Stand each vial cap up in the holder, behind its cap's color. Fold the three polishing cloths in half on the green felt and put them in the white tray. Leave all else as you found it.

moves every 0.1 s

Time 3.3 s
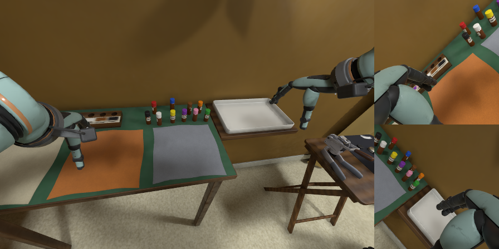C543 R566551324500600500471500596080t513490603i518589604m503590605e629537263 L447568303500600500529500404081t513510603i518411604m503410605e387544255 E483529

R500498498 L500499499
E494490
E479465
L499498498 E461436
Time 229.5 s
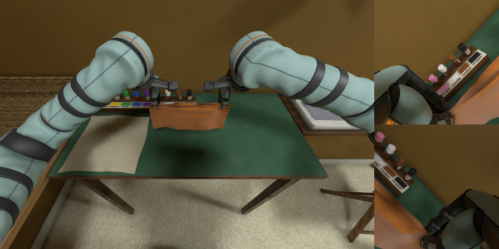C549 R526573338500600500500500600000t513525604i518537604m503537605e595547291 L476573338500600500501500400000t513478604i517466602m505466604e415565292 E500534

hold
hold
B500496500
B501489500
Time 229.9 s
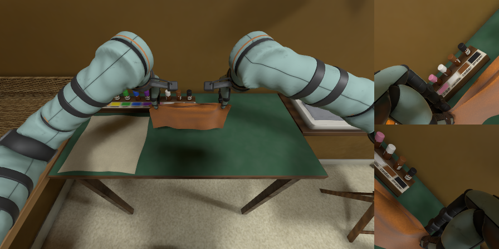C549 R526573338501600500500500600000t513525604i518537604m503537605e595547291 L476573338500600500501500400000t513478604i517466602m505466604e416565292 E500534

B502482500
R504499499500500501500 B502474500
B503467500
B504461500
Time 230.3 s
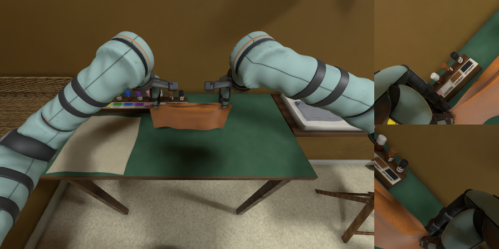C549 R526573338500600500500500600000t513525604i518537604m503537605e596547291 L477573338500600500501500400000t513478604i517466602m505466604e416565292 E500534

B504455500
B504449501
B505445501
B506440500
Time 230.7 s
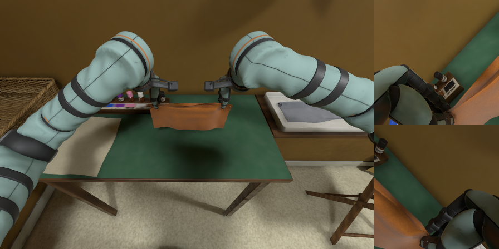C549 R526573338500600500500500600000t513525604i518537604m503537605e595547291 L476573338500600500501500400000t513478604i517466602m505466604e416566292 E500534

B506437500
B506434500
B506431500
B506430500
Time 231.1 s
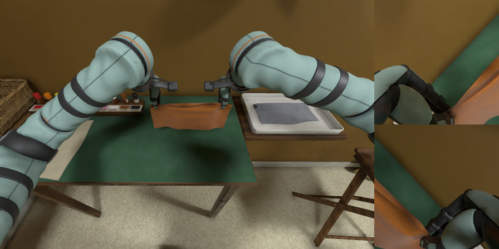C549 R526573338500600499500501600000t513525604i518537604m503537605e595547291 L476573338500600500501500400000t513478604i517466602m505466604e416565292 E500534

B506430500
B507430501
B507430501
B506432500
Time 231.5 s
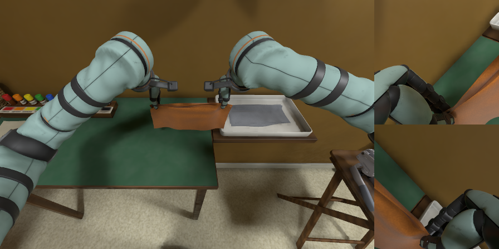C549 R526573338500600500500500600000t513525604i518537604m503537605e595547291 L476573338500600500501500400000t513478604i517466602m505466604e415565292 E500534

B506434500
B506438500
B505442500
B505447500
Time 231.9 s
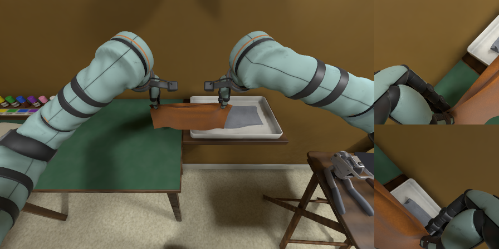C549 R526573338500600499500501600000t513525604i518537604m503537605e594547291 L476573338500600500501500400000t513478604i517466602m505466604e415565292 E500534

B504451500
B504457500
B503464501
B503471501
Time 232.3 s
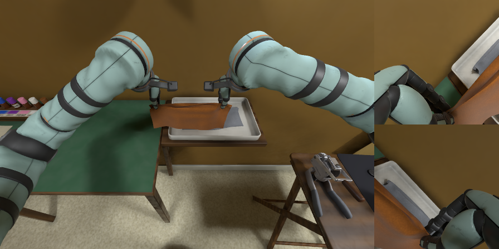C549 R525573338500600499500501600000t513525604i518537604m503537605e594547291 L476573338499600500501500400000t513478604i517466602m505466604e414565292 E500534

B502477500
B501484500
B501492500
hold
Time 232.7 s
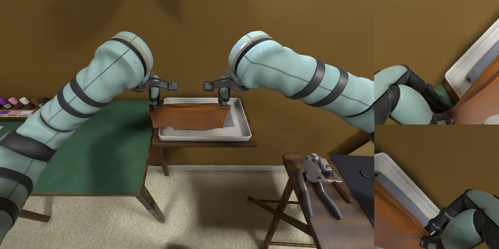C549 R525573338500600500500500600000t513525604i518537604m503537605e594547291 L476573338500600500501500400000t513478604i517466602m505466604e414565292 E500534

hold
hold
hold
hold
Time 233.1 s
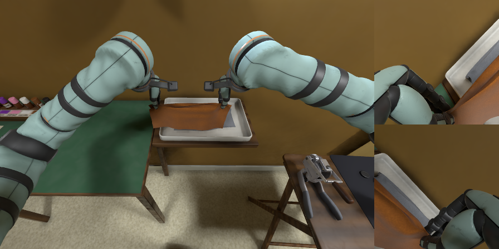C549 R526573338500600500500500600000t513525604i518537604m503537605e595547291 L476573338500600500501500400000t513478604i517466602m505466604e416565292 E500534

R505499500 L505499499
R509500501 L509499501
R514500502 L514500502
R518500502 L518500502
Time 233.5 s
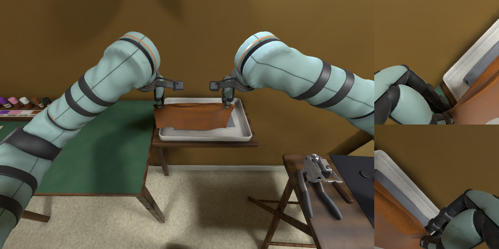C549 R530573339500600499500501600000t513525604i518537604m503537605e598548289 L480573339500600500501500400000t513478604i517466602m505466604e419565293 E500534

R521502503 L521501502
R521504504 L521503503
R519508504 L519507504
R515512505 L515512505e518514499
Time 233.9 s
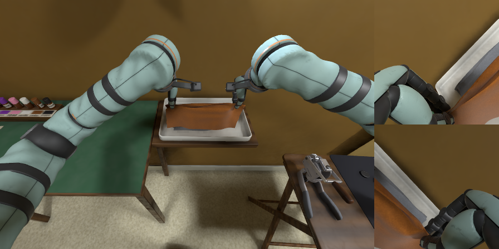C549 R538576341500600500500500600000t513525604i518537604m503537605e603550285 L489576341500600500501500400000t513478604i517466602m505466604e426566295 E500534

R509517505 L509517505
R504520506 L504519505
R501520508 L500520507
R499518510 L499518510
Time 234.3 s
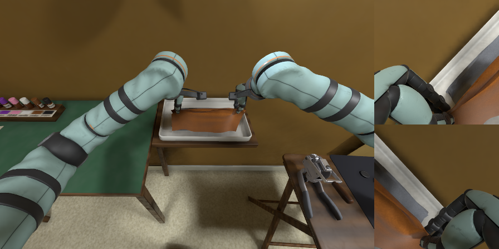C549 R541585345500600499500501600000t513525604i518537604m503537605e604556283 L492585345500600500501500400000t513478604i517466602m505466604e430572294 E500534

R499516513 L499517513
R500514516 L499514516
R500512517 L499512517
R499510518 L500511518
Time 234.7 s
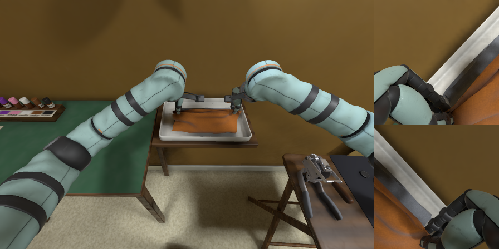C549 R541592352500600499500501600000t513525604i518537604m503537605e601561285 L492592352500600500501500400000t513478604i517466602m505466604e431574293 E500534

R499510519 L499511518
R500511518 L499511518
R500513517 L499512518501501500500
R500514516 L499513516
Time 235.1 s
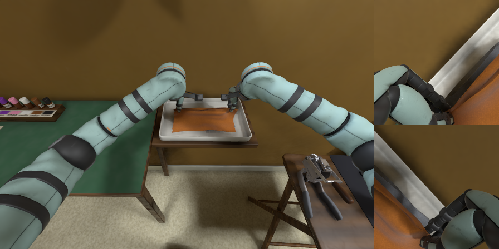C549 R541598360500600499500501600000t513525604i518537604m503537605e596564287 L492598360499600500500500400000t513478604i517466602m505466604e434574294 E500534

R499514515 L500514515
R499514514 L499515514
R500513512 L499513512
R500510509 L499510509
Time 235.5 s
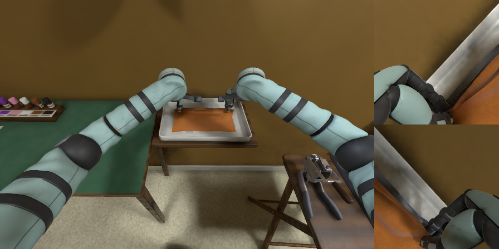C549 R541605367500600499500501600000t513525604i518537604m503537605e592567288 L492605367499600500500500400000t513478604i517466602m505466604e437574294 E500534

R500506506 L499506506
R499504503501501500500 L499503504
hold
hold
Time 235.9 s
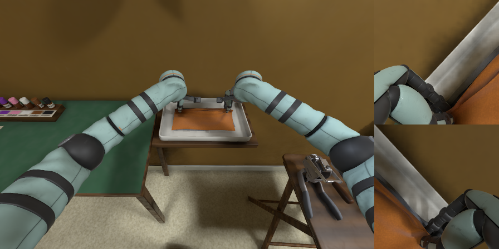C549 R541608369500600500501500600000t513525604i518537604m503537605e590568289 L492608369499600500500500400000t513478604i517466602m505466604e438574294 E500534

R500498499
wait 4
Rt501515495i498492495m501497497 Lt501485496i499505497m499501498
Rt500505499i500506501m500508500 Lt500494499i501491502m499490501
Rt500494501i500521503m500522501 Lt500504501i502476504m499476503
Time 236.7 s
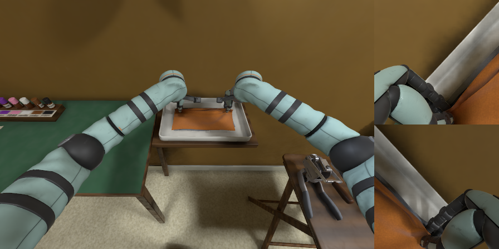C549 R541608369500600500501500600000t513526603i518539604m502539605e590568289 L492608369500600500500500400000t513476603i517464603m504464603e438574294 E500534

Rt499489501i501525501m500522501 Lt499509501i501475503m499472502
Rt499487501i499521500m501516500 Li499482501
Rt500492500m501510499 Li499488499
Rt500497500
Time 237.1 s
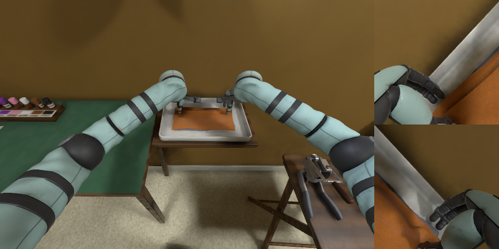C549 R541608369500600500501500600034t512515604i518563605m503561605e590568289 L492608369500600500500500400034t512484604i518440605m503437605e438574294 E500534

Li500496500
hold
hold
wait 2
R499495499t500497500i500503500m500504500 L500494499t500503500i500497500m500497500
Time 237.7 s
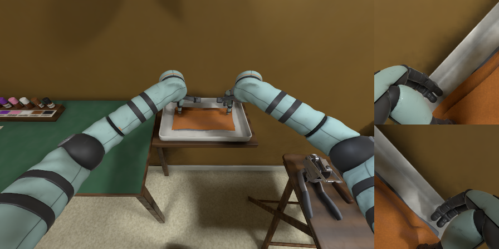C549 R541608369500600500501500600037t513514604i517564605m503564605e590568289 L492608369500600500500500400037t512486604i518436605m503436605e438574294 E500534

R499491499 L500489499
R499487499 L500483498i500497500m500497500
R500483498 L499479497
R500479498 L496475496
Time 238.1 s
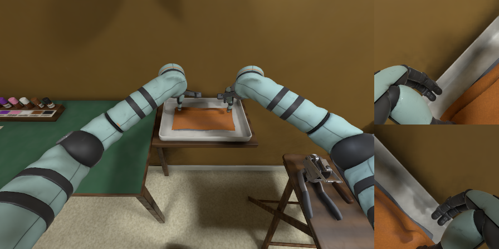C549 R541603369500600500501500600043t512512604i517567605m503568605e591566289 L492601369500600500500500400043t512488604i518433605m503432605e438571295 E500534

R500477496 L492473492
R500477491500499500500 L484478485
R502478485 L477485479
R503484479 L474493476e470507493
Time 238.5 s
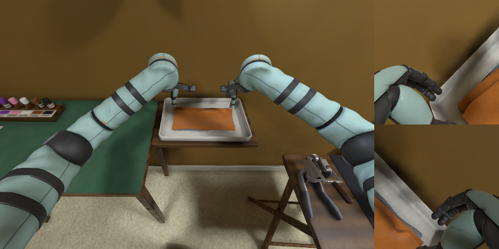C549 R542594366500600500500500600043t512512604i517567605m503568605e594562289 L485593364500600501500501400043t512488604i518432605m503432605e430572294 E500534

R505492475 L473497475499500500500
R505496473 L472499474
R505498472 L472499474
R505499472 L472499475
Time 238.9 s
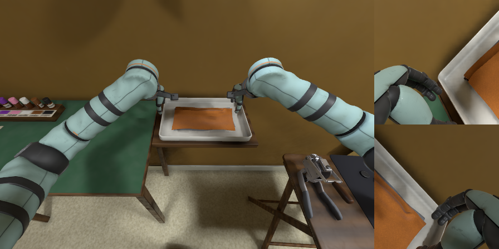C549 R544592355500600501500499600043t512512604i517567605m503568605e602561284 L474592353500600501500501400043t512488604i518432605m503432605e416575289 E500534

R506499472 L472499475
R506499473 L472499475
R505499473 L473499475
R505499473 L474499475
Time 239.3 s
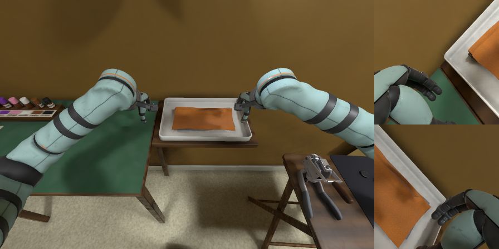C549 R547592343500600501500499600043t512512604i517567605m503568605e609560279 L462592342500600501500501400043t512488604i518432605m503432605e403577282 E500534

R505499475 L475499477
R505499478 L478499480
R504499482 L482500483
R502499486 L486499487
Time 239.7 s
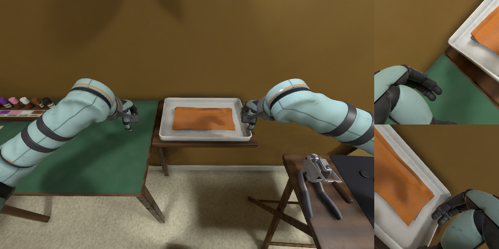C549 R549592334500600501500499600043t512512604i517567605m503568605e614559274 L452592334500600501500501400043t512488604i518432605m503432605e393577274 E500534

R502499489 L490499490
L494499494
hold
R500498499
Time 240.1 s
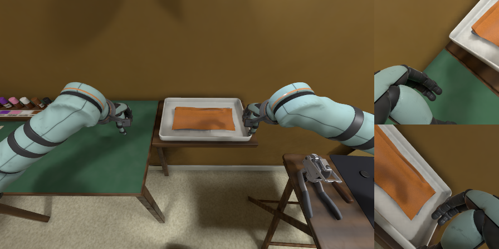C549 R549592332500600500500500600043t512512604i517567605m503568605e615558273 L450592331500600500500500400043t512488604i518432605m503432605e390576272 E500534

hold
hold
L500498499500500499500
B500502500
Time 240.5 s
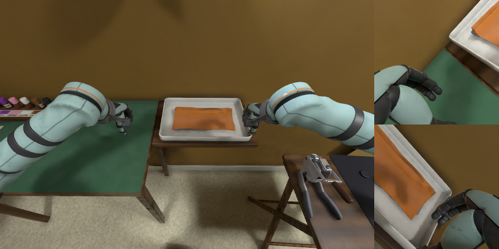C549 R549592331500600500500500600043t512512604i517567605m503568605e615558273 L450592331501600500500500400043t512488604i518432605m503432605e390576272 E500534

B499508500
B498516500
B497525500
B496534500
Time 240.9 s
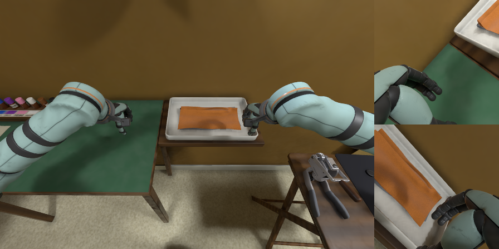C549 R549592331500600500500500600043t512512604i517567605m503568605e616558273 L449592331500600500500500400043t512488604i518432605m503432605e391576271 E500534

B495541500
B495548500
B494554499
B493559499
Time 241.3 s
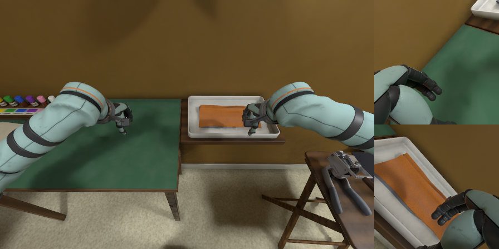C549 R549592331500600500500500600043t512512604i517567605m503568605e618558273 L449592331500600500500500400043t512488604i518432605m503432605e393576271 E500534

B493563500
B492566500
B492568500
B492569500
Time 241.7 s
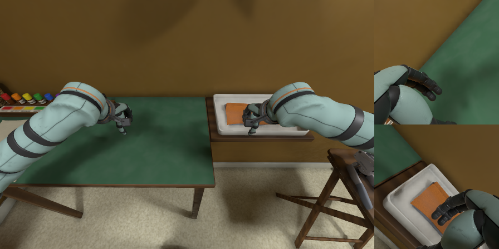C549 R549592331500600500500500600043t512512604i517567605m503568605e619558273 L450592331501600500500500400043t512488604i518432605m503432605e394576272 E500534

B492568500
B492566500
B493563500
B493560500
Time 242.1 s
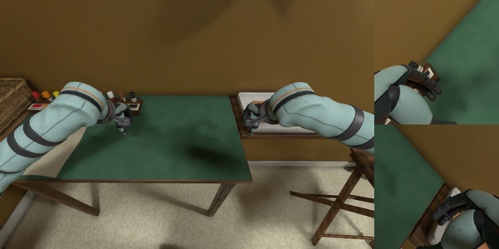C549 R550592331500600500500500600043t512512604i517567605m503568605e619558273 L450592332501600500500500400043t512488604i518432605m503432605e394576272 E500534

B494554500
B495549499
B495542500
B496534500
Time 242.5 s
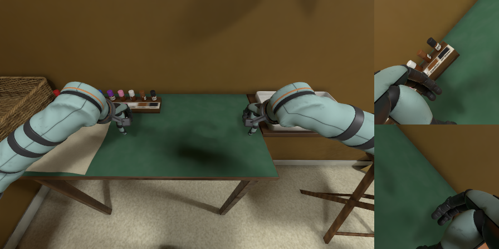C549 R550592331500600500500500600043t512512604i517567605m503568605e618558273 L450592331501600500500500400043t512488604i518432605m503432605e393576272 E500534

B497526500
B498518500
B499509500
hold
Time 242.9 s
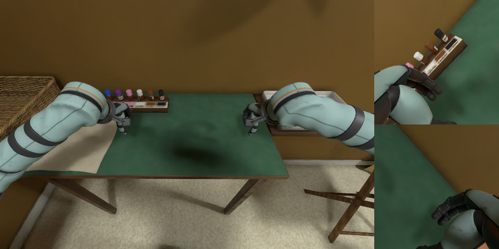C549 R550592331500600500500500600043t512512604i517567605m503568605e617558273 L450592332501600500500500400043t512488604i518432605m503432605e391576272 E500534

hold
hold
hold
hold
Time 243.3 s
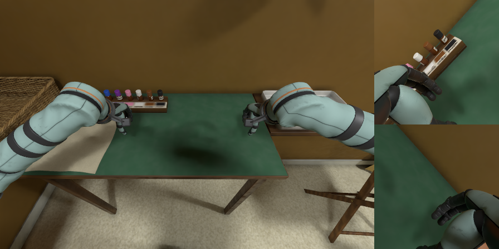C549 R549592331500600500500500600043t512512604i517567605m503568605e615558273 L450592331501600500500500400043t512488604i518432605m503432605e390576271 E500534

hold
hold
L500498499
L495500499t501506500i500495500m500495500
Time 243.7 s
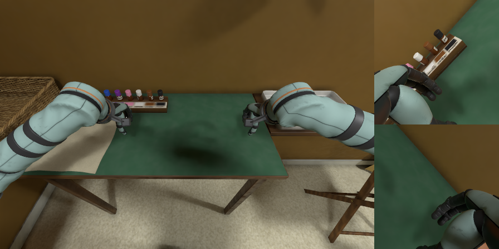C549 R549592331500600500500500600043t512512604i517567605m503568605e615558273 L449592331501600500500500400044t512488604i518432605m503432605e390576271 E500534

L489501499t501512500i500489500m500489500
L482502499t500516500i500484500m500484500
L478504499501500500500t500517499i500483499m500483500
L476505499
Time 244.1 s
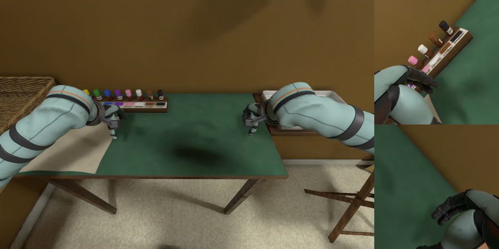C549 R549592331500600500500500600043t512512604i517567605m503568605e616558273 L441594331501600500500500400080t513507604i518414605m503414606e386577266 E500534

L476505499501500501500
L476505499
L477505499t500501500
L477507499e494506484
